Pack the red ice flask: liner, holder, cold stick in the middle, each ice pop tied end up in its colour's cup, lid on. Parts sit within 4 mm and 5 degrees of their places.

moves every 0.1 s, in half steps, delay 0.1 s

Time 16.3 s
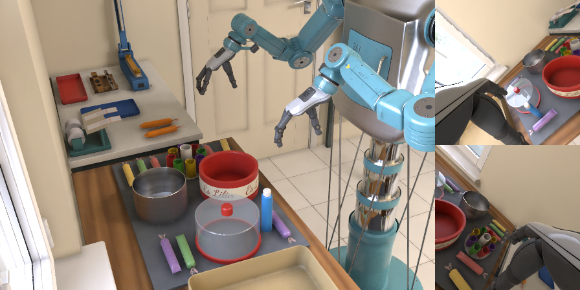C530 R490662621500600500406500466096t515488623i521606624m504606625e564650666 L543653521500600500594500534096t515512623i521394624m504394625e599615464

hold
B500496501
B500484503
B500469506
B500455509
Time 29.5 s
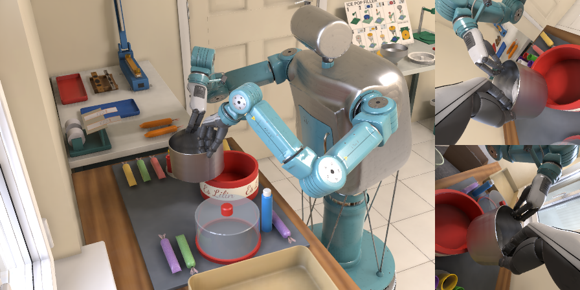C530 R472674575465594496509500400000t514540624i521550625m504554625e486675653 L486674539472594478561500420000t514458624i521447624m506444625e557673500

R588508535e495496530 L590508534
R569510526e495490524 L569510526
R543508517e497490517 L543508517
R518504508 L518504508
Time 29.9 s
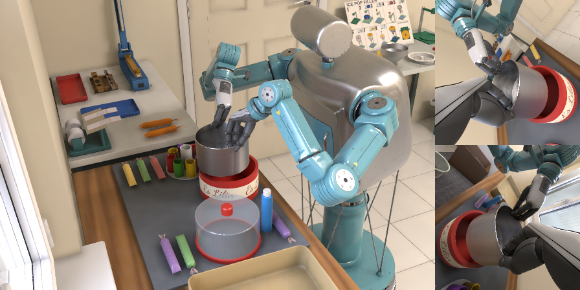C530 R490675582465594496510500400000t514540624i521550625m504554626e485676658 L504675546472594479561500420000t514458624i521447625m506444626e564676495

L504500502
R500500500 Lt508465480
hold
R500502500 L500500500
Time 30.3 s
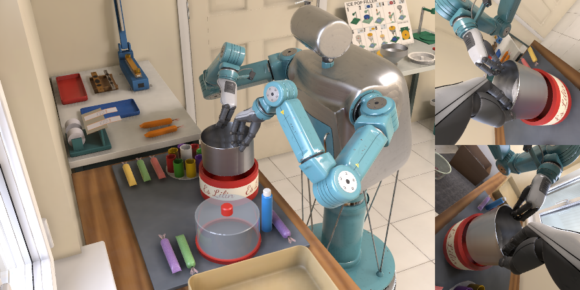C530 R492675583466594496510500400000t514540624i521550625m504554626e485675659 L506675547473594479561499420000t514458624i521447625m506444626e564677495

R501514499499500501500 L503512500499500501500
R501528499496500504500 L503526500496500504500
R503542500t508536479 L503540500
R500552500500502503500 L500550500
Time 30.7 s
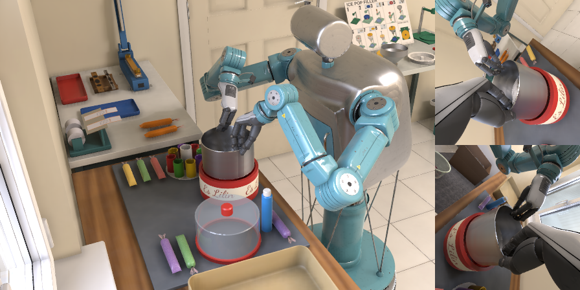C530 R492679583464593495510498401000t514540624i521550625m504554626e485678660 L507679547471593477560499420000t515458624i521447625m506444625e566678494

R501560499 L500560500
R500564500 L500564500
R501562501 L501560501
R500554500 L501552501
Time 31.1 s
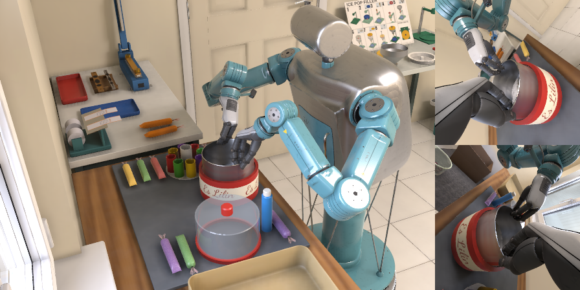C530 R492692583464593495509498400000t514540624i521550625m504554626e487686665 L507692547472593477560499420000t515458624i521447625m506444625e571686494

R500536500 L500536500
R500520500 L500520500
hold
hold
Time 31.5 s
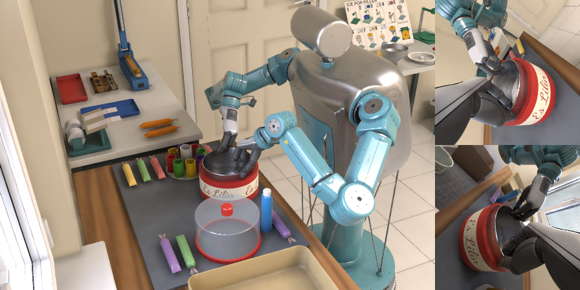C530 R492699583464593495509498400000t514540624i521550625m504554626e490691668 L506699547471593477560499420000t515458624i521447625m506444625e575690494

hold
Rt504520492i499489495m501493496 Lt504481492i499511495m499508496
Rt500499500i500499500m500499500 Lt500501500i500501500m500501500
R500496500i500501500m500501500 Li500499500m500499500
R500492500500500500500t500499500i500501500m499502500 L500492500t500501500i500498500m501498500
R499476501t500499499i500502499m500502499 L499474493501500499500t500501499i500498499m501498499
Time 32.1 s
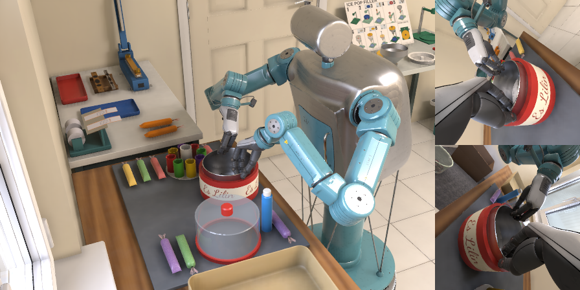C530 R492699582464593495509498400002t514537624i521552625m504555626e490691668 L507699547472593477560499420001t514460624i520445625m506443626e575690494

R491462505502500496500t500498500i500502500m500503500 L496456481502502496500t500502500i500498500m500497500
R464460517502500487500t500492500i500511500m500508500 L490450446507506487500t500510500i500491500m500492500
R435472531504498477500t501487500i500516500m500513500 L484454410512512481500t501512500i501489501m499491500
R415494541504498472500t501483500i500519500m500515499 L481456392516514476500t501510500i501492500m499494499
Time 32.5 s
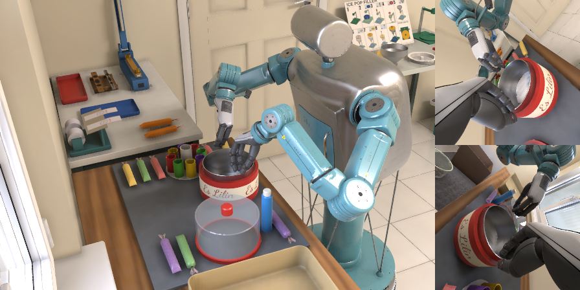C530 R488692585469595496509499400011t514533624i521558625m504561626e488687668 L505690539477595481558498418011t514465624i520440625m506438626e573686492

R408512548504498469500t501483500i500518500m500516500 L479456390516514476500m498498500
R407522550504500469500t500489500 L479456390515514475500i500499500
R411522545504500472500 L481458395513514476500
R431518535505500479500 L484468416510510482500e473436503
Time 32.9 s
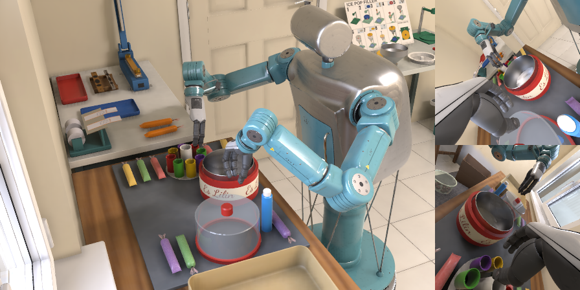C530 R470694595491600498510499401047t515516624i521578625m504578625e488685675 L502681517492600495548499412023t515472624i521434625m504434625e571676491

R454512524503500486500 L489480442507506487500e484444501
R478504512 L495490469e492468500
R494502503 Le499488499
L500500500
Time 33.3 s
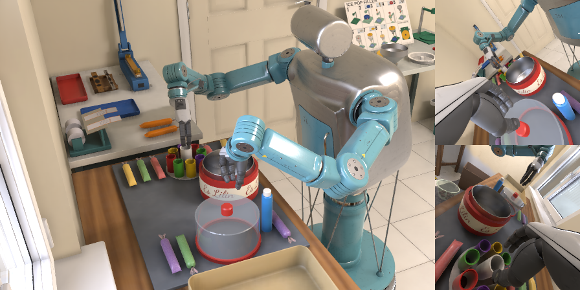C530 R462696599501600500511500401049t515515624i521579625m504579625e488684675 L500677506500600501544501410024t515473624i521434625m504434625e567666491

hold
R500500500
R500506500
R500516500
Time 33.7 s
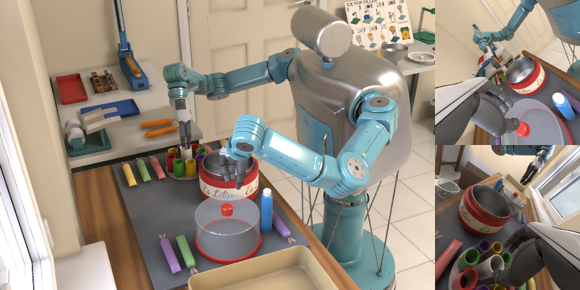C530 R462696599500600500511500401049t515515624i521579625m504579625e488684675 L500677506500600500545500411024t515473624i521434625m504434625e567666491

R500530500500498500500
R499544501
R499544501
R500530500501500501500
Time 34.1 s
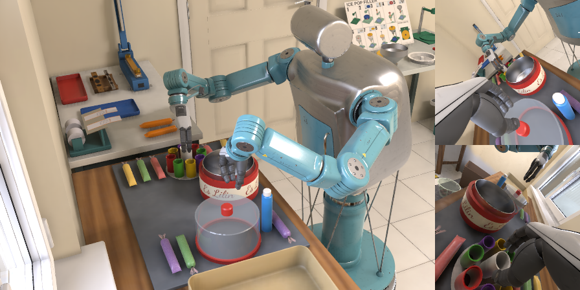C530 R462702599500600500511500401049t515515624i521579625m504579625e489687676 L500677506500600500545500411024t515473624i521434625m504434625e567666491

R500516500
hold
hold
hold
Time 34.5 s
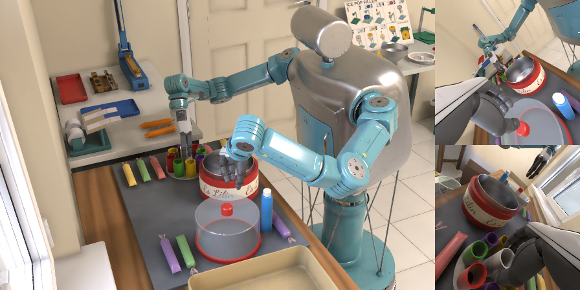C530 R461707599500600500511500401049t515515624i521579625m504579625e490689677 L500677506500600500545500411024t515473624i521434625m504434625e567666491

Rt500505500i500495500m500495500
hold
Ri500495500m500495500
Rt500504500i500496500m500495500
Ri500496500m500495500
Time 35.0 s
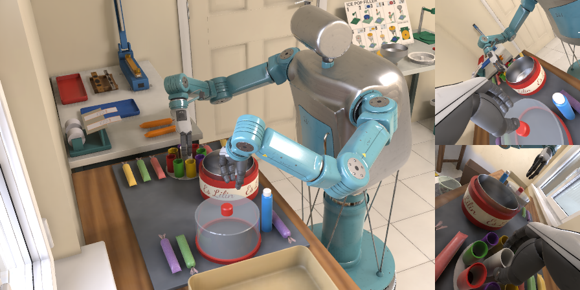C530 R461707599500600500511500401040t515519624i521574625m504574625e490689677 L500677506500600500545500411024t515473624i521434625m504434625e567666491

Rt500503500i500496500m500498500
Rt500499500i500496500m500500499
Ri500496500
Rt500501500i499500500m500498500
Rt501512498i500494498m500495499
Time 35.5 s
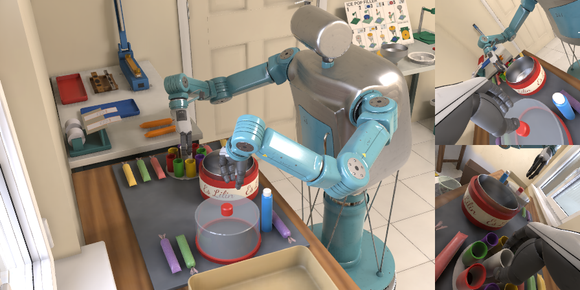C530 R462707599500600500511500401037t515519624i521569625m504572625e490689677 L500677506500600500545500411024t515473624i521434625m504434625e567666491

Rt502519496i499491497m501493498
Rt501516497i500492498m501494498
R500488500t501518496i500490498m501493498
R500468500t502521495i500488497
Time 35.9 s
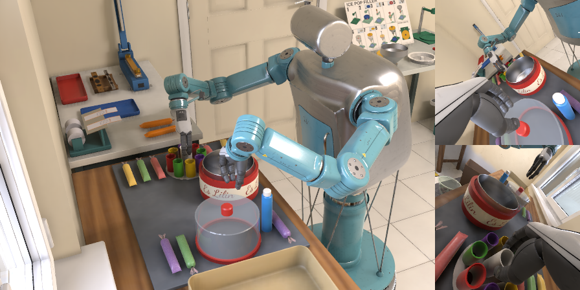C530 R462707599500600500511501401033t515522624i521569625m504571625e490689677 L500677506500600500545500411024t515473624i521434625m504434625e567666491

R503448497500510500500m500492498
R504436493500522500500t502524493i499486496m500490497
R507430490500532500500t502527492i499484495m500489497
R510430490500538500500t502530490i499482494m500488496
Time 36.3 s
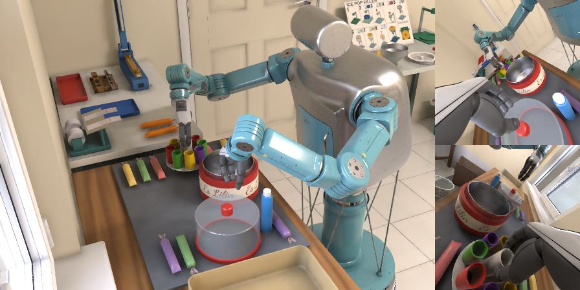C530 R462698599500600501504501400032t515522624i522568625m504571625e488685676 L500677506500600500545500411024t515473624i521434625m504434625e567666491

R512432489500540500500i499481494
R513436488500540500500
R515442483500540500500
R519450479499540501500
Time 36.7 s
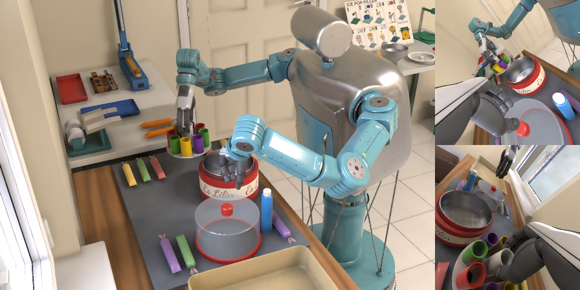C530 R465682596500600501472501404031t515523624i522568625m504571625e486678674 L500677506500600500545500411024t515473624i521434625m504434625e567666491

R523460475499540501500
R529468470500540500500
R534476466499540499500e494470464
R538484462499540499500e494458470
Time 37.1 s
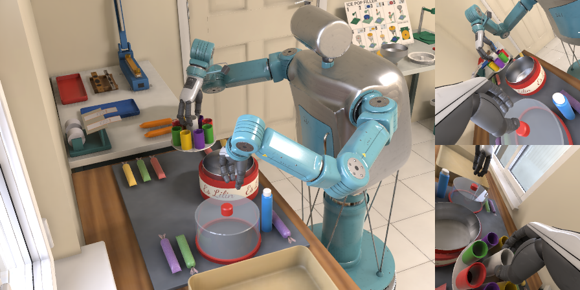C530 R470674590500600500446500416031t515523624i522568625m504571625e484673668 L500677506500600500545500411024t515473624i521434625m504434625e567666491

R541494459500540500500e495448469
R545500455500540500500e498444463
R548504452500540500500e503442453
R548504452500540500500e507440446
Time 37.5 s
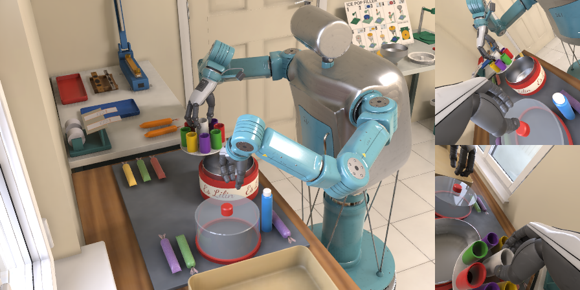C530 R479673581500600500424500435031t515523624i522568625m504571625e483663660 L500677506500600500545500411024t515473624i521434625m504434625e567666491

R547504450499540499500e513438438
R547504450499540499500e519438435
R547504450500542500500e526438431
R548504452500540500500e533438430
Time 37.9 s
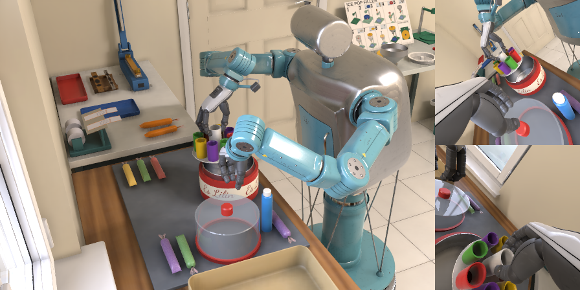C530 R489675571500600501408501460031t515523624i522568625m504571625e486650648 L500677506500600500545500411024t515473624i521434625m504434625e567666491

R541502459499534501500e536446436
R529502470499526501500e528466454
R519500482499516499500e518482472
hold
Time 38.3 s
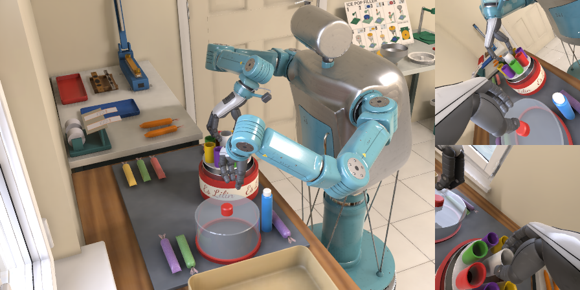C530 R496676563500600500402500481031t515523624i522568625m504571625e492640635 L500677506500600500545500411024t515473624i521434625m504434625e567666491

R501500499500502500500
hold
R500498500
hold
hold
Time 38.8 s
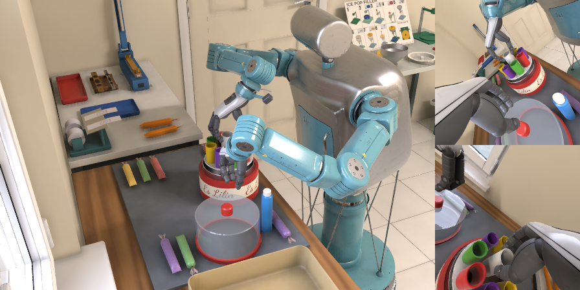C530 R497676563500600500401500483031t515523624i522568625m504571625e493639634 L500677506500600500545500411024t515473624i521434625m504434625e567666491

R499514499503498500500e501494501
R500530497503496500500e503488503
R500548497e503484506
R500558500e499502501
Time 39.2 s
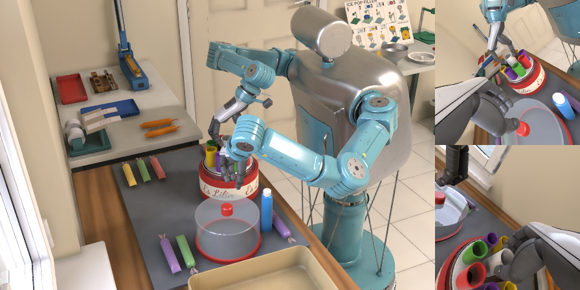C530 R497680562500600502402500482031t515523624i522568625m504571625e494638634 L500677506500600500545500411024t515473624i521434625m504434625e567666491

R499568501e493524498
R500572500e492536494
R500570500e493532496
R503562500
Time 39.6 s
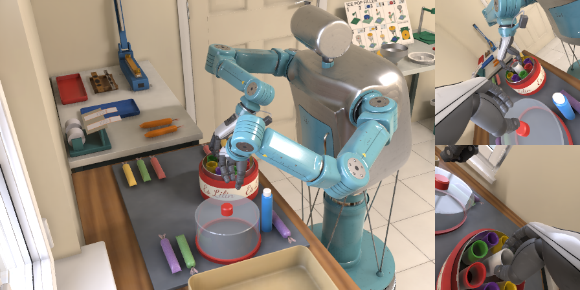C530 R497695563500600502402500482031t515523624i522568625m504571625e493641634 L500677506500600500545500411024t515473624i521434625m504434625e567666491

R501542501
R500522500
hold
hold
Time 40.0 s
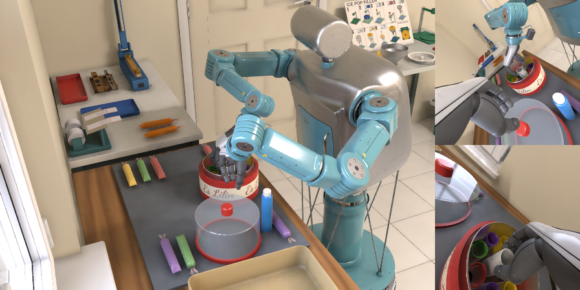C530 R497703563500600501402500482031t515523624i522568625m504571625e492646633 L500677506500600500545500411024t515473624i521434625m504434625e567666491

hold
Rm501487495
R497500500
hold
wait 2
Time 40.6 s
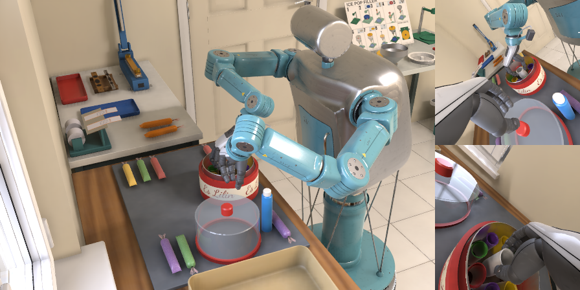C530 R496703562500600501402500482031t515523624i522568625m504570625e492646633 L500677506500600500545500411024t515473624i521434625m504434625e567666491

Rt501516497i499491498m500493498 L513504505500498500500t500506500i500494500m500494500
R501498501501498501500t501500500i500499500m500499500 L527508511500496500500t500512500i500488500m500488500
R501496501t500499500i500501500m500501500 L550516518500490500500t500512500i500488500m500488500
R500496500500500500500t500499500i500502500m500502500 L570524525501484499500
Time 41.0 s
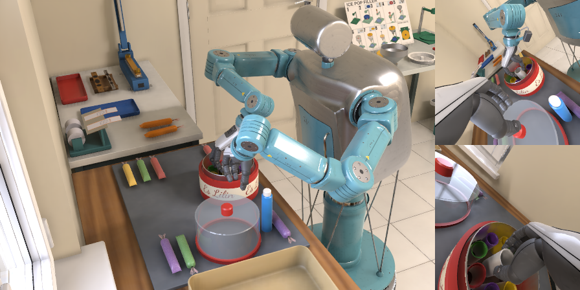C530 R496702563500600502402500481034t516521624i522569625m504571625e492646633 L504678508500600500547500412038t515480624i521426625m504426626e570667490

Rt500499500i500502500m500503500 L580526529501482499500
R500494500t500498500i500503500m500503500 L577524529501484499500
R500484500t500493500i500507500m500506500 L560520523501488499500
R499470501t500495500i499507500 L541514514501492499500
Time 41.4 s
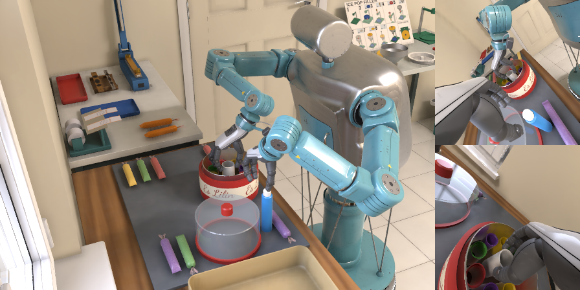C530 R496701563500600502402500481039t516519624i522572625m504574625e492646633 L520683514500600500557500418049t515485624i521421625m504421626e587674484

R497460508500492500500m500503500 L520506506
R494456520500484500500 L506502503
R489466532500476500500 L499500501500500500500
R485482542500468500500
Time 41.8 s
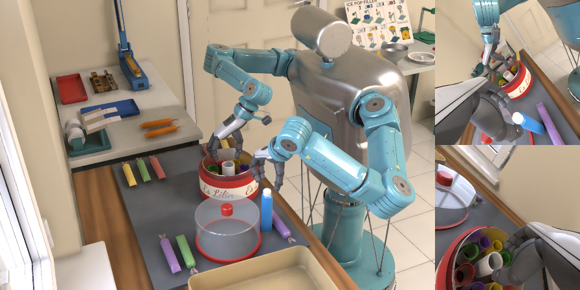C530 R495693565500600502403500474048t516515624i521578625m504578625e491642637 L523685515500600500559500419049t515485624i521421625m504421626e593675482

R482486548500462500500
R482484548501460499500t500501500e480498587
R483482546501462499500e486496587
R485480545500462500500e492498585
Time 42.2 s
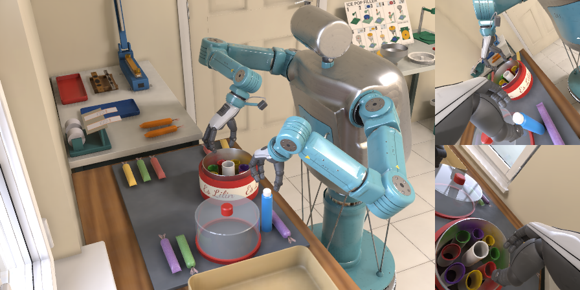C530 R492690574499600502412500452048t516515624i521578625m504578625e486641653 L523685515500600500559500419049t515485624i521421625m504421626e593675483

R483482546499462499500
R483482546499462499500
R483482546500462500500
R482480545500462500500
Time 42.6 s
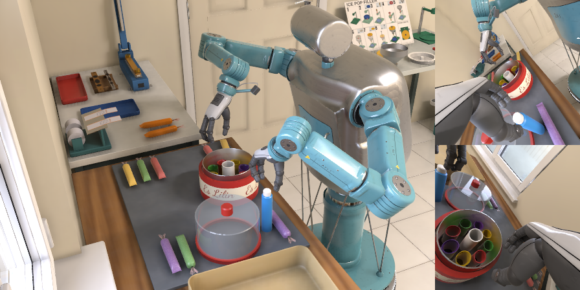C530 R488686585499600501431500427047t516516624i521578625m504578625e485642671 L523685515500600500559500419049t515485624i521421625m504421626e593675483

R482482545501462499500
R482482548501462499500
R482482548500462500500
R483482546500462500500
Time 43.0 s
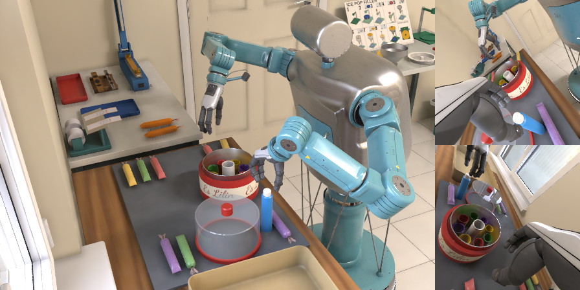C530 R485682594499600501454500411047t516516624i521578625m504578625e487645686 L523685515500600500559500419049t515485624i521421625m504421626e593675483

R482482545500462500500
R483482543500464500500
R488486534500470500500
R491490522500480500500
